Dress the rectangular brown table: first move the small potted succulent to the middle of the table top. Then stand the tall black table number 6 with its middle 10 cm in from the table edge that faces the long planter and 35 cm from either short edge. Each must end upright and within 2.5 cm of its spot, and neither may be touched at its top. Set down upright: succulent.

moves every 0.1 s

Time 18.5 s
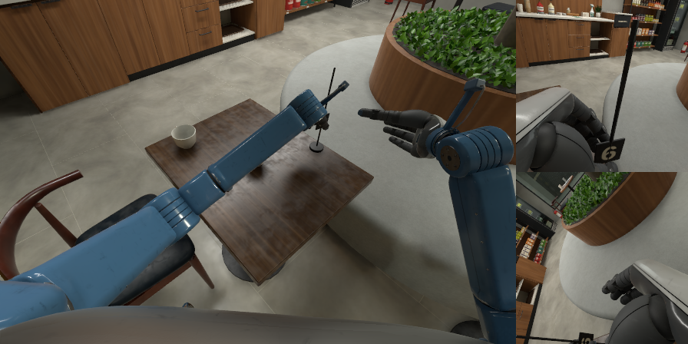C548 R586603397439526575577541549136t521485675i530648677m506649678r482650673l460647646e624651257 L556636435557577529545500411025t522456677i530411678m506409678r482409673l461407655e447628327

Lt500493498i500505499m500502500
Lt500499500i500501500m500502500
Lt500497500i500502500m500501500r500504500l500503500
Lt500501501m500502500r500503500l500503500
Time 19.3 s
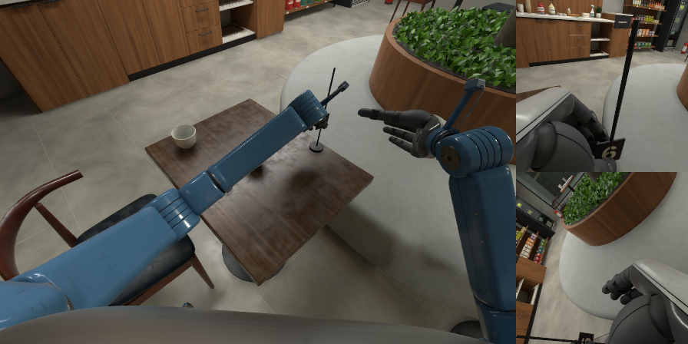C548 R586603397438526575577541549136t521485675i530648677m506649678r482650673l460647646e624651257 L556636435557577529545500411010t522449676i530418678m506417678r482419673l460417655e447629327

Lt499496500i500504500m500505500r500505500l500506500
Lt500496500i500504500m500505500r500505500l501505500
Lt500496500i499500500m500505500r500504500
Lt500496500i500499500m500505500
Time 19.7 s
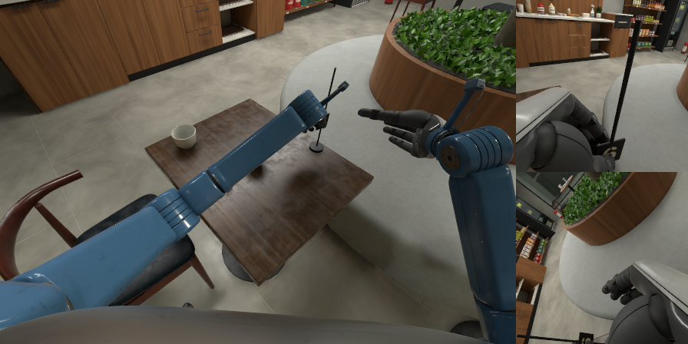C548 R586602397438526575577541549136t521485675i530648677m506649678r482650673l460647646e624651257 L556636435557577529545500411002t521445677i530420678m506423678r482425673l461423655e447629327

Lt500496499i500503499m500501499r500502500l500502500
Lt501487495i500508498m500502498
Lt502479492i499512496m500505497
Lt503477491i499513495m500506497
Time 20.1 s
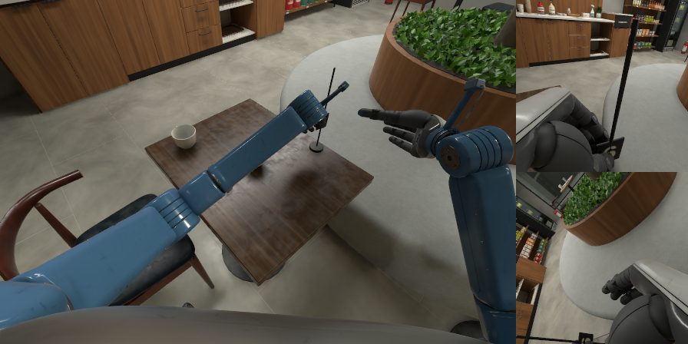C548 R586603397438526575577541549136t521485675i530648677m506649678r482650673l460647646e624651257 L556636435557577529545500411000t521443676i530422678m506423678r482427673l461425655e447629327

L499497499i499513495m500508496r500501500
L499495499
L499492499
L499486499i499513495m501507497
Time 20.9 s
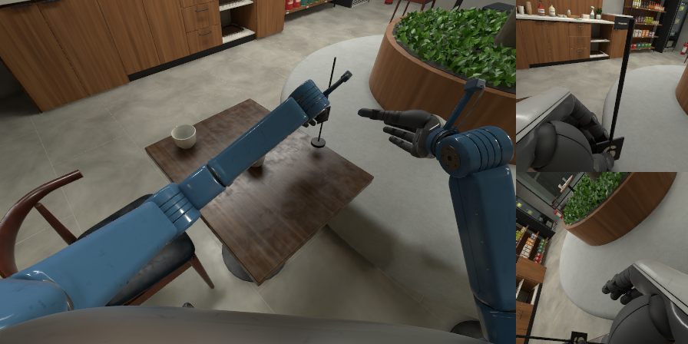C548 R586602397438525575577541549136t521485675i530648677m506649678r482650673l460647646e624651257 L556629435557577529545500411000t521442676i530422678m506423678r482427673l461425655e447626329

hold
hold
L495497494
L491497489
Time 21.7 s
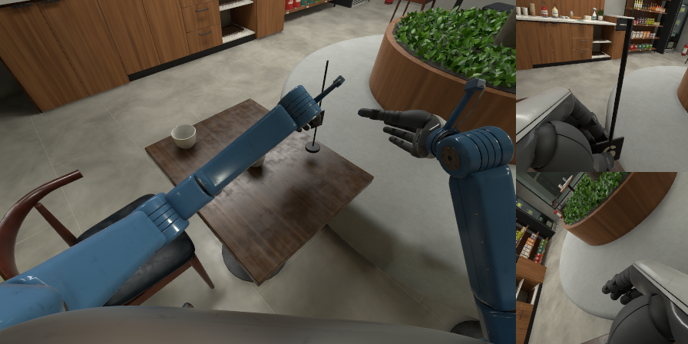C548 R586603397438525575577541549136t521485675i530648677m506649678r482650673l460647646e624651256 L547627424557576530545501411000t521442676i530422678m506423678r482427673l461425655e440631326

L469496461e468514487
L467496458e467514485
L466496457e467514483
L464496457e466513482
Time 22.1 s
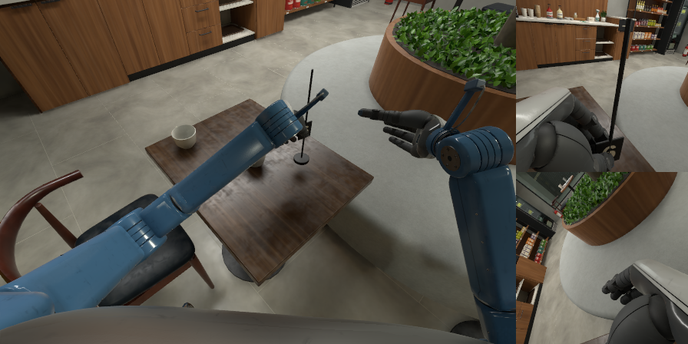C548 R586603397438525575577541549136t521485675i530648677m506649678r482650673l460647646e625651257 L534626407557576531546501411000t521442676i530422678m506423678r482427673l461425655e426638319

L461496459500501501500e463511481
L458497463e461509480
L454498469e458506480
L451499473e454503479
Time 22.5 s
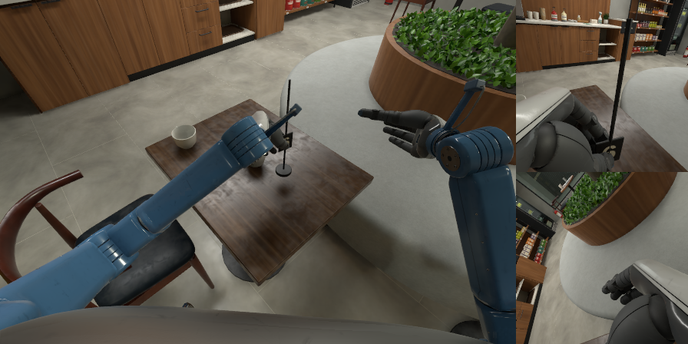C548 R586603397438525575577541549136t521485675i530648677m506649678r482650673l460647646e625651257 L516625393557576531546503411000t521442676i530422678m506423678r482428673l461425655e410642310

L447499479e451500477
L445500485e449496476
L444501490500501501500e448493475
L444502494e448490473
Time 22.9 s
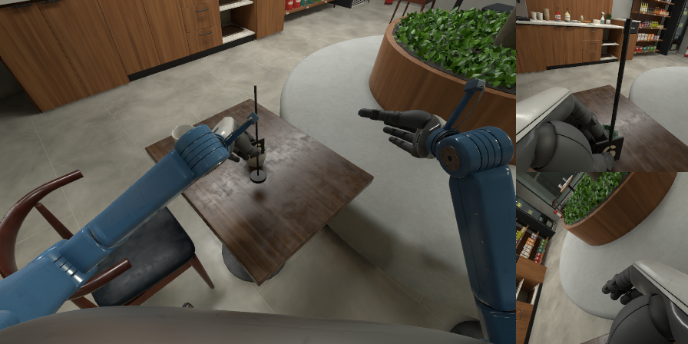C548 R586603397438525575577541549136t521485675i530648677m506649678r482650673l460647646e625651257 L495626387556576531545503411000t521442676i530422678m506423678r482428673l461425655e389641299

L444502496e448487471
L445502497e450484470
L449503497e454483470
L454506498e460483471
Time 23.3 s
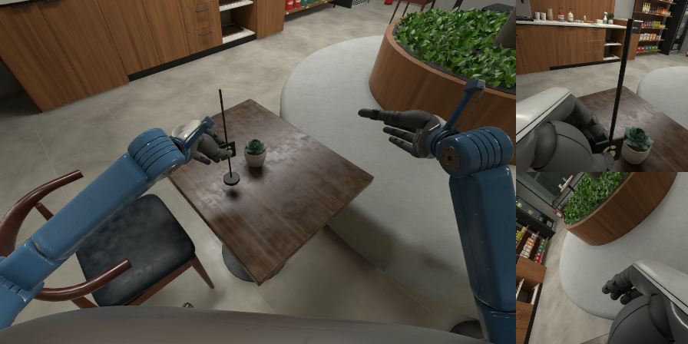C548 R586603397438525575577541549136t521485675i530648677m506649678r482650673l460647646e625651257 L473628386557577531544503410000t521442676i530422678m506423678r482428673l461425655e369635287

L462508498e467485473
L468510498e473487476
L477513498e482492481
L485514498e489497485
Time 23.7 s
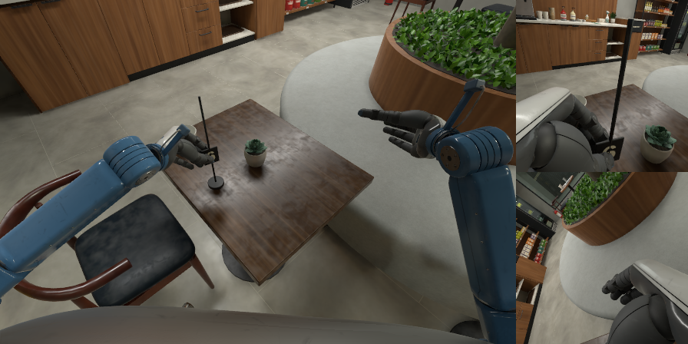C548 R586603397438526575577541549136t521485675i530648677m506649678r482650673l460647646e625651257 L461633386557577530544503410000t521442676i530422678m506423678r482428673l461425655e357629276

L494512499t503479492i499514494e496501491
L498508499
L500504499
hold
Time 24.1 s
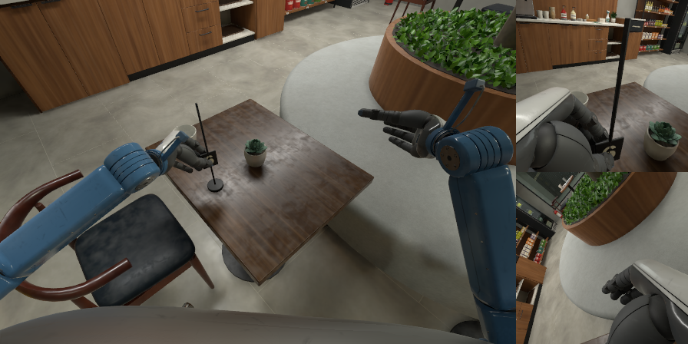C548 R586603397438526575577541549136t521485675i530648677m506649678r482650673l460647646e625651257 L460636386556577531544503410000t521442676i530422678m506423678r482428673l461425655e355630273

hold
Lt502489497i499507498m500504499
Lt500501500i500500501m500501500
Li500499500m500499500r500499500l500499500
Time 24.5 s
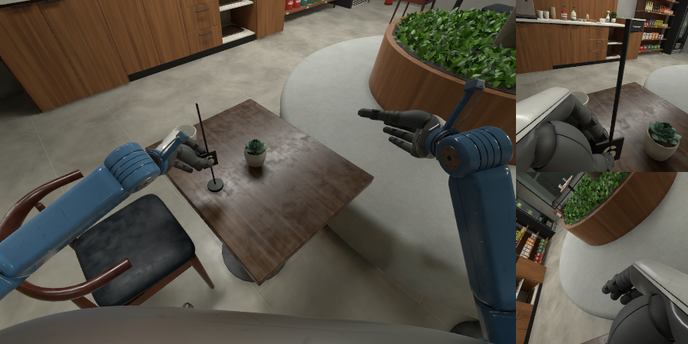C548 R586603397439526575577541549136t521485675i530648677m506649678r482650673l460647646e625651257 L460636386556577531545503411001t521444676i530421679m505423678r482428673l461425655e356630273

L500500499
Lt500500499i500499499m500499499r500498500l500498500
Li500499500m500498500r500498500l500498500
Lt500505500i500495500m500495500r500495500l500495500
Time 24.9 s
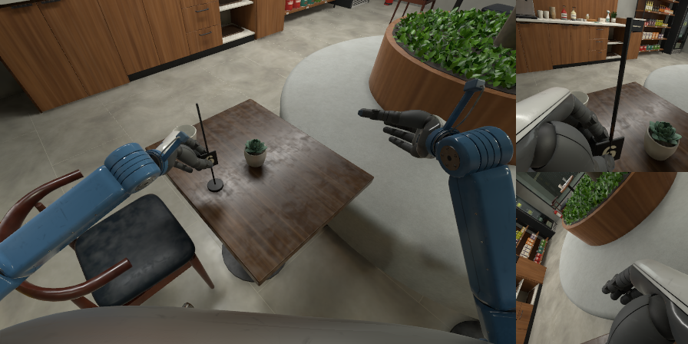C548 R586603397439526575577541549136t521485675i530648677m506649678r482650673l460647646e625651257 L460637386556577531545503411004t521445676i530419678m505421678r482425673l461422655e356630273

Lt500510500i500491500m500491500r500490500l501492500
Lt500514501i500491500m500490500r500491499l500490500
Lt500508501r500489500l501491500
Lr500492500l499492500
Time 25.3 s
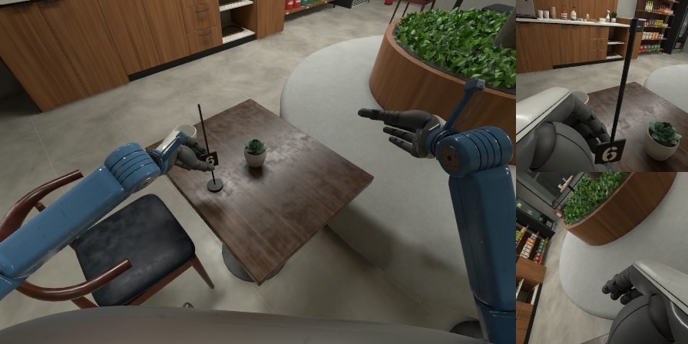C548 R586603397439526575577541549136t521485675i530648677m506649678r482650673l460647646e625651257 L460637386556577531545503411027t521458677i530410678m505410678r482412672l462410655e356630273

hold
L498498498t500502500i499498500m500497500r500496500l499494500
L494497496t500505500i499494500m500494500r500493500l500493500
L488494494t500509500i500491500m500491500r500491500l500491500
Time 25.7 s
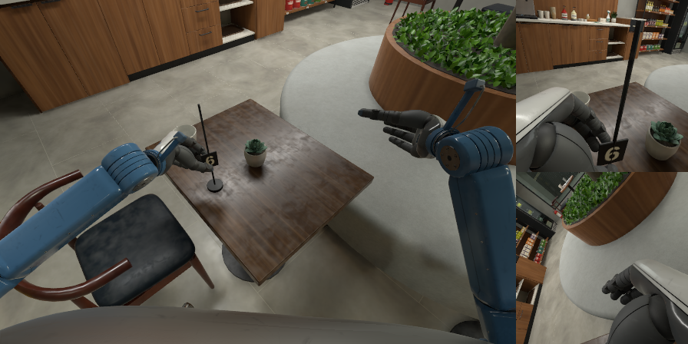C548 R586603397438526575577541549136t521485675i530648677m506649678r482650673l460647646e625651257 L459636385556577531545503411035t521461677i529405678m505405678r482404672l461402655e355629272

L483492491t500510500i500490500m500490500r500490500l500490500
L478488488t500511500i500490500m500490500r500490500l500489500
L473484485t500511500i500490500m500490500r500489500l500489500
L468479484t500509500i500491500m500491500r500491500l500491500e468463480
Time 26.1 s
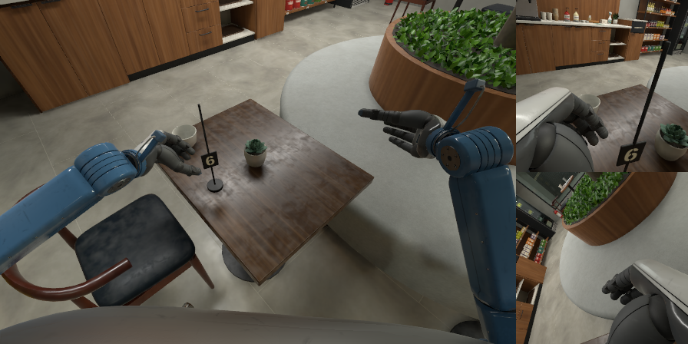C548 R586603397438526575577541549136t521485675i530648677m506649678r482650673l460647646e625651257 L449631380556577531545503411062t521475677i530392678m505392678r482391672l461387655e346621265

L467476483e466455479
L468474484e468452480
L473476486e474455483
L480479489e480462487
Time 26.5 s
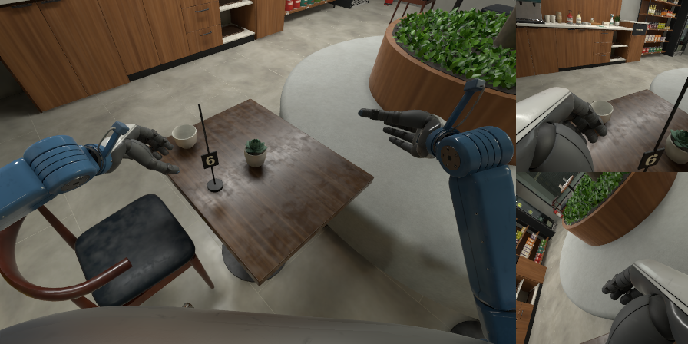C548 R586602397438526575577541549136t521485675i530648677m506649678r482650673l460647646e625651257 L437621374556577531545503411069t521479677i530388678m505388678r482387672l461384655e333602256

L486484492e486469491
L491490495
L496495498
hold
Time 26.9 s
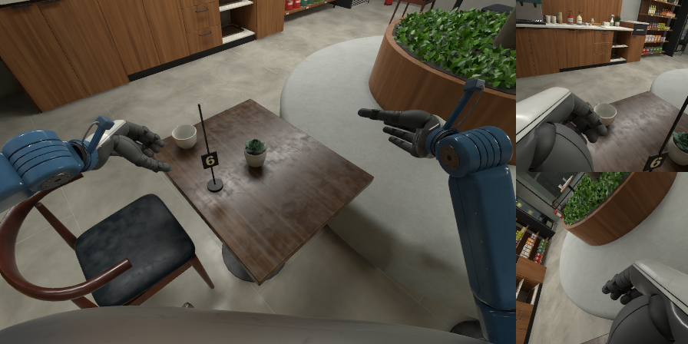C548 R586602397438526575577541549136t521485675i530648677m506649678r482650673l460647646e625651257 L434618373556577531545503411069t521479677i530388678m505388678r482387672l461384655e329592253

hold
hold
hold
hold
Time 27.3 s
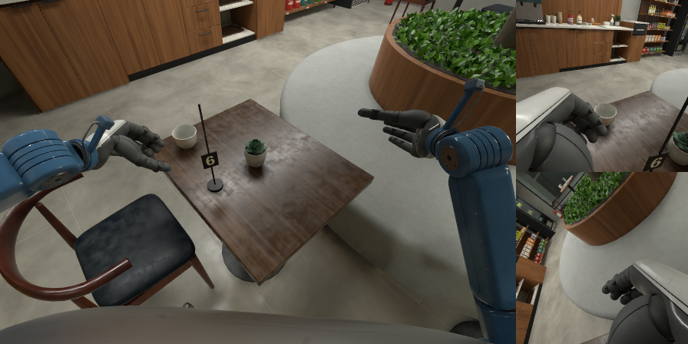C548 R586602397439526575577541549136t521485675i530648677m506649678r482650673l460647646e625651257 L434618373556577531545503411069t521479677i530388678m505388678r482387672l461384655e329592253

hold
hold
hold
hold
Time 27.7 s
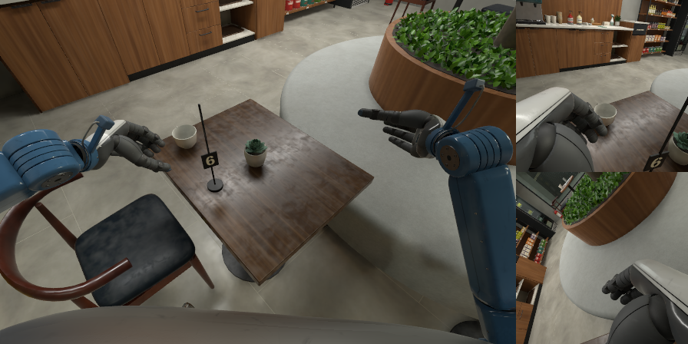C548 R586602397439526575577541549136t521485675i530648677m506649678r482650673l460647646e625651257 L434618373556577531545503411069t521479677i530388678m505388678r482387672l461384655e329592253

hold
hold
hold
hold
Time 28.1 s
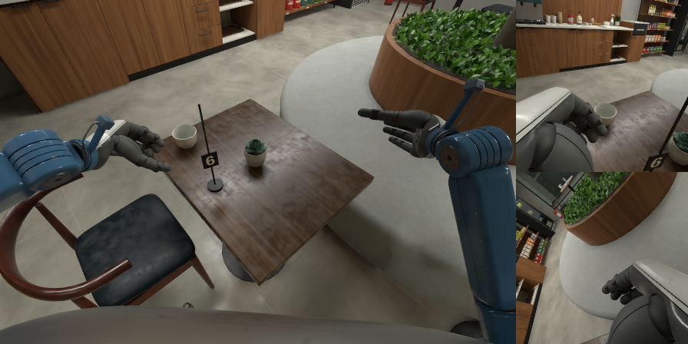C548 R586602397439526575577541549136t521485675i530648677m506649678r482650673l460647646e625651257 L434618373556577531545503411069t521479677i530388678m505388678r482387672l461384655e329592253

hold
hold
hold
hold
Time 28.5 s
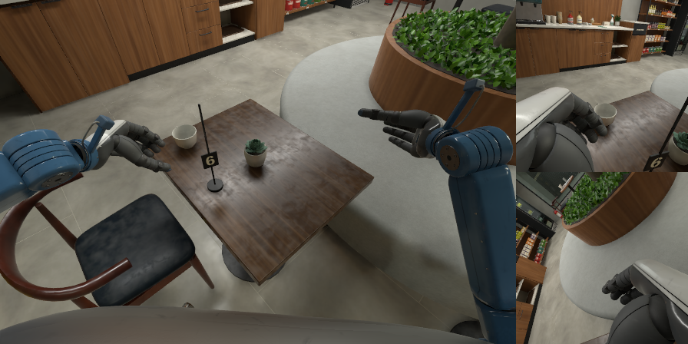C548 R586602397439526575577541549136t521485675i530648677m506649678r482650673l460647646e625651257 L434618373556577531545503411069t521479677i530388678m505388678r482387672l461384655e329592253

done
